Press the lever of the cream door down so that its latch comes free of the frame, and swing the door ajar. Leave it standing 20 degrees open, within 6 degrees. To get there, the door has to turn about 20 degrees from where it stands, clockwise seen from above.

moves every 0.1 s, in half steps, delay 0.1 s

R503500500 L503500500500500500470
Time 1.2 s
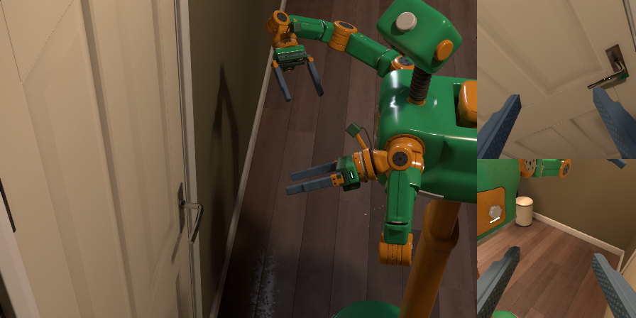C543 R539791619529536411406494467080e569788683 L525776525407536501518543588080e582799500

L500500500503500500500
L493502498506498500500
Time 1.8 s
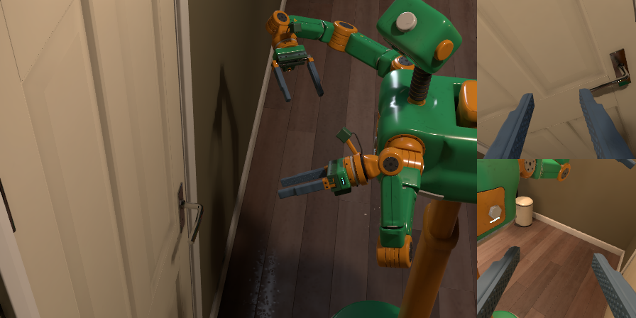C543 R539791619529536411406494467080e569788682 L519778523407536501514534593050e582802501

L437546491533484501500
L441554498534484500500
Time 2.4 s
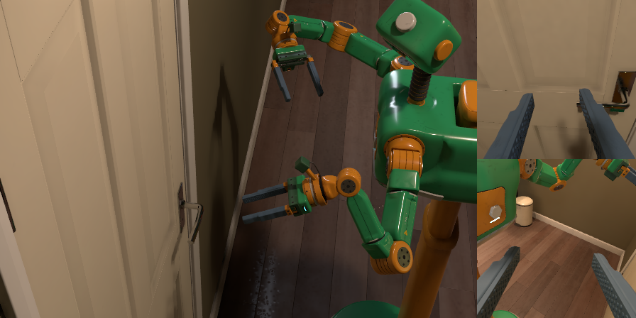C543 R539791619529536411406494467080e569788683 L499796524407538499498496600050e582812504

L482546528534486494500
L488542529534488494500
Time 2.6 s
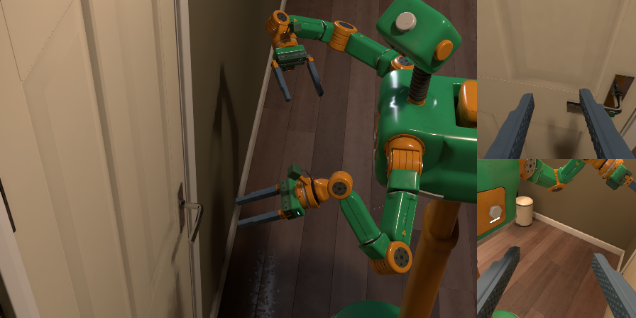C543 R539791619529536411406494467080e569788683 L496802526408540499492483598050e582813505

L491536529534488494500
L495532528536486493500
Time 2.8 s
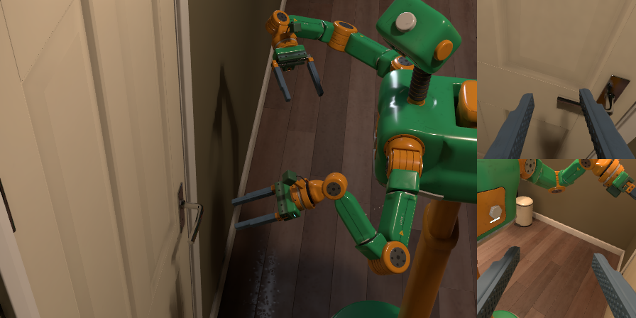C543 R539791619529536411406494467080e569788683 L494806529409541500487470594050e581814505

L499528527535486491500
L501524526533488490500
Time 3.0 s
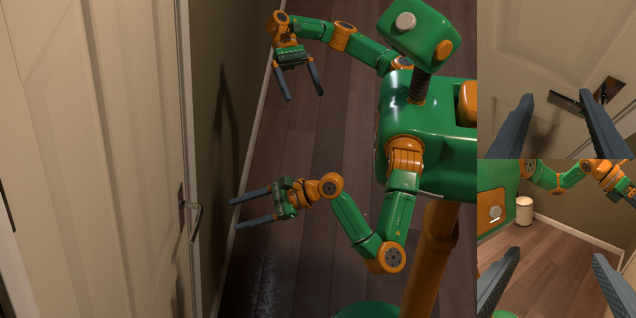C543 R539791619529536411406494467080e569788683 L494810532410544501480458589050e579815507

L496520520535488489500
L487516516535488489500
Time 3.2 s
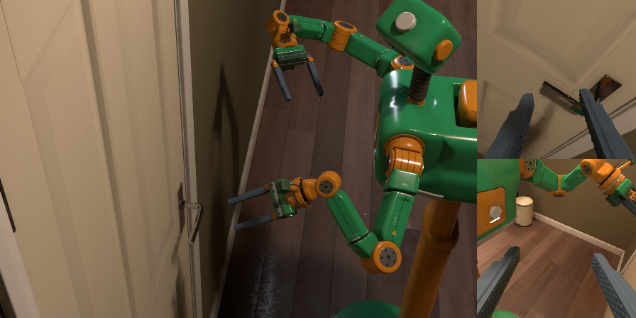C543 R539791619529536411406494467080e569788683 L493812534412548502474448581050e577817508

R503500500 L480514514532486488500
L479514513531486487500
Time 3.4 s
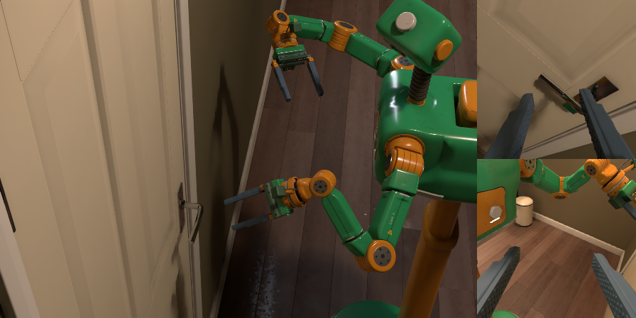C543 R539791619529536411406494467080e569788683 L491814536414551504467439572050e574817509

L481514511530486485500
L482512513528484484500
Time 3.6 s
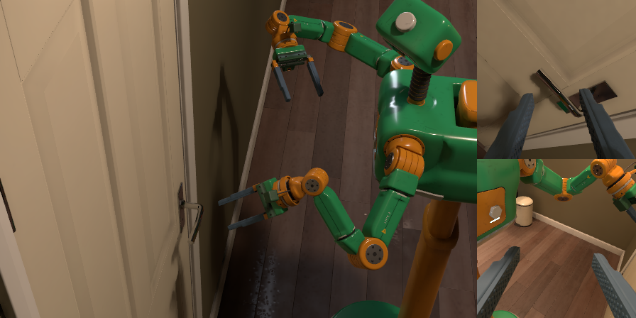C543 R539792619529536411406494467080e569788683 L488816537417556506459433562050e570817511

L482512513528484484500
L481514511528484484500
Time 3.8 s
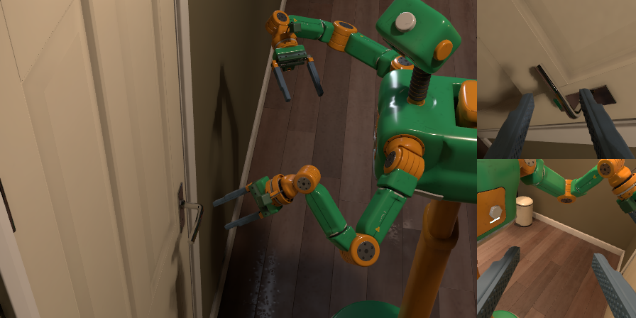C543 R539791619529536411406494467080e569788683 L486817538421560507451430552050e566817514

L479516510527482482500
L479520510526480481500
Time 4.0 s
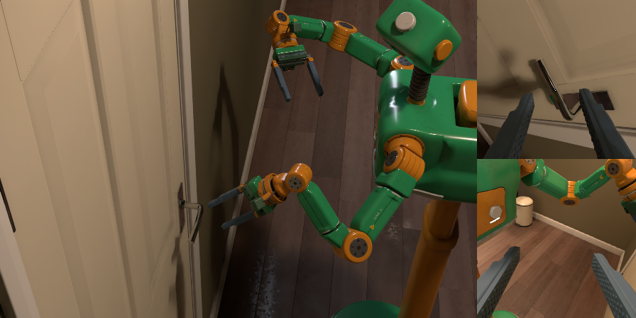C543 R539791619529536411406494467080e569788683 L484819539424565509443428540050e562817516

L479522510521480482500
L481522508518482484500
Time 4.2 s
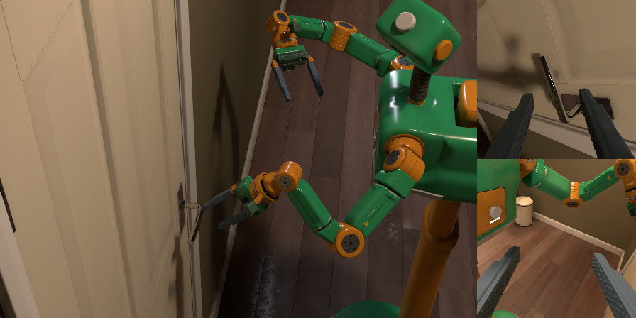C543 R539791619529536411406494467080e569788683 L481822540429570510435430528050e558816520

L487520506515486487500
L490518503509488489500
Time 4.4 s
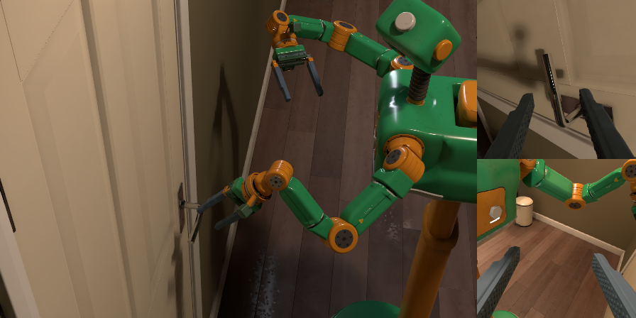C543 R539792619529536411406494467080e569788683 L478824541433573510429432519050e555815523

L493514501505490493500
L496508501505494496500
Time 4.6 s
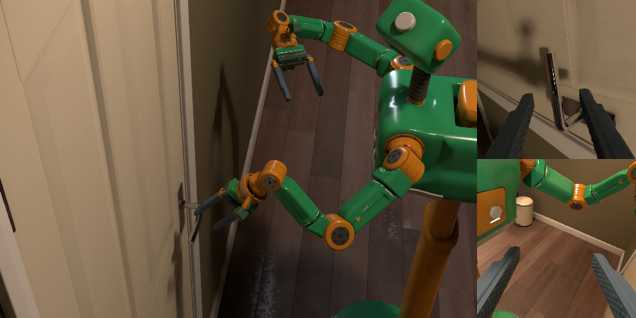C543 R539791619529536411406494467080e569788683 L477826541435576510426435514050e553815525

L498504501
hold
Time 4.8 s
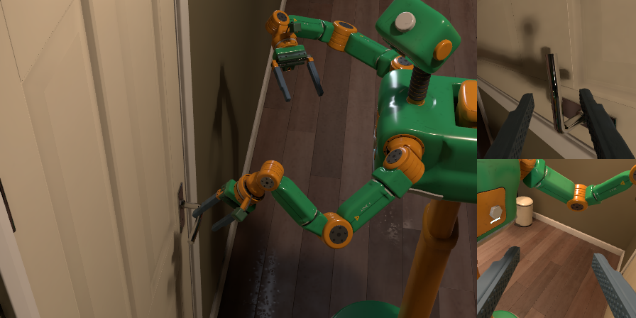C543 R539791619529536411406494467080e569788683 L476827542436577510424436512050e553815525

hold
hold
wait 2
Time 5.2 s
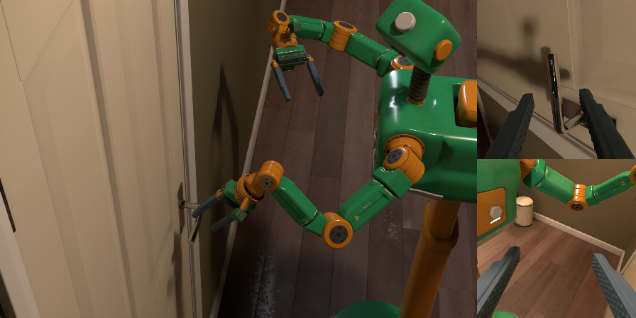C543 R539791619529536411406494467080e569788683 L476827542436576510425435512050e553815526

L506498500
hold
hold
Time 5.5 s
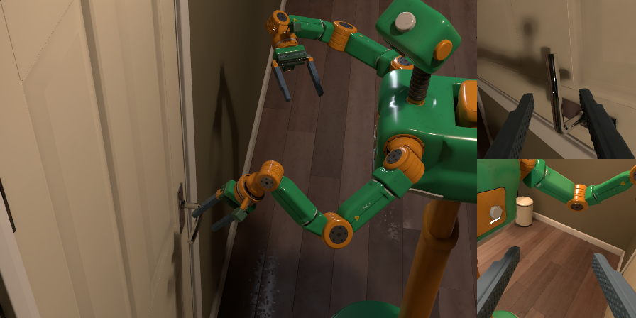C543 R539791619529536411406494467080e569788683 L477827542436576510425435512050e553815525

L500504500
L489518499
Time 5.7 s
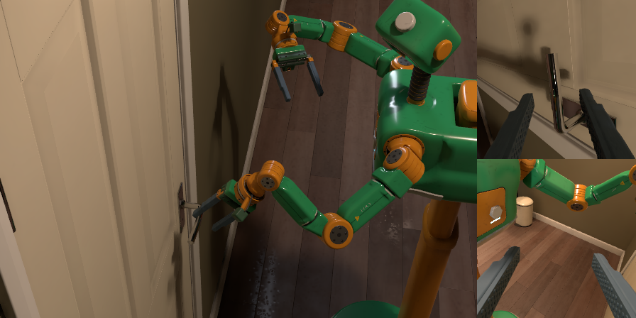C543 R539791619529536411406494467080e569788683 L477827542436576510425435512050e553815525

L475534498
L465544499
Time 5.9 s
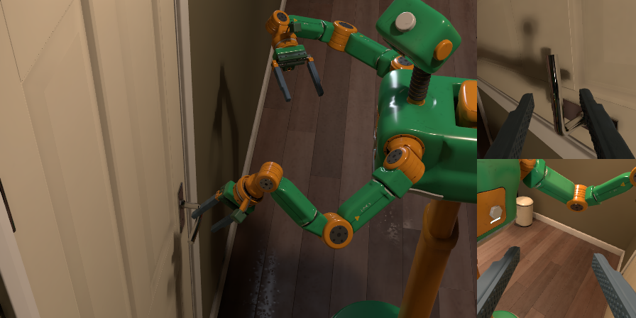C543 R539791619529536411406494467080e569788683 L475829541436576510425435512050e553815526

L464546502
L476532502498500501500
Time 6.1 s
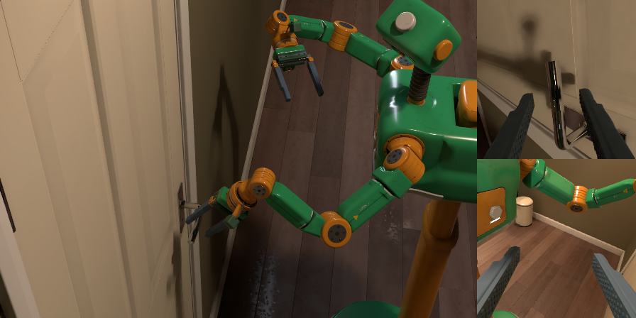C543 R539791619529536411406494467080e569788683 L471834541437577510424436511050e552816528

L487518503
L497506503
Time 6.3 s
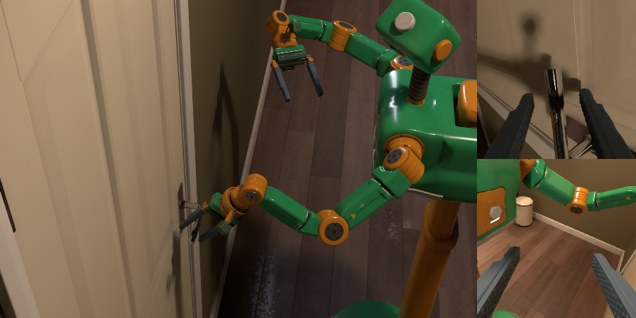C543 R539792619529536411406494467080e569788683 L467838541437577510424436512050e551816529

hold
hold
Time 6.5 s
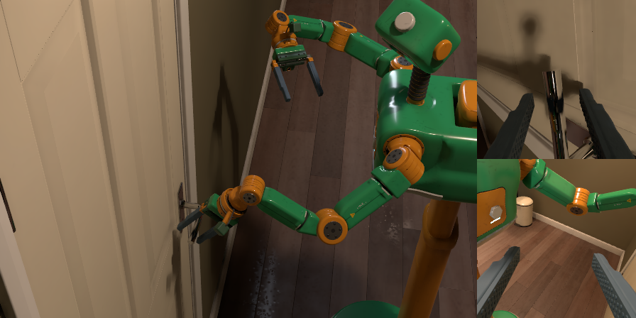C543 R539791619529536411406494467080e569788683 L467839541436577510424436512050e551816530

L503500500500500500460
L503500500500500500460
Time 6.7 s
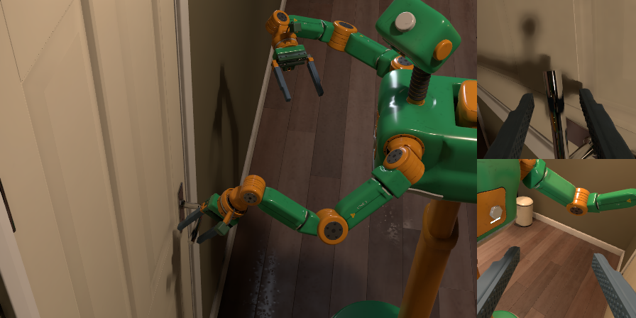C543 R539791619529536411406494467080e569788683 L467839541436576510425435512050e551816530

L503498500500500500460
L503498500500500500478
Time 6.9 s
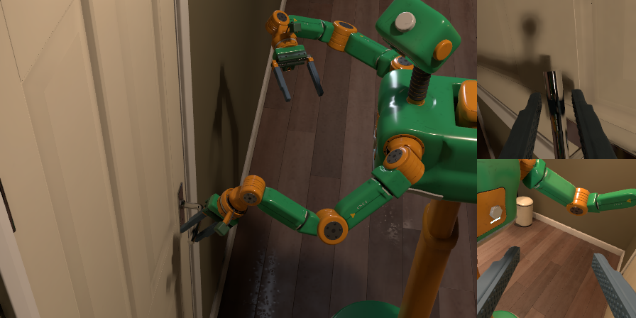C543 R539791619529536411406494467080e569788683 L467839541436576510424436512022e551816530

hold
hold
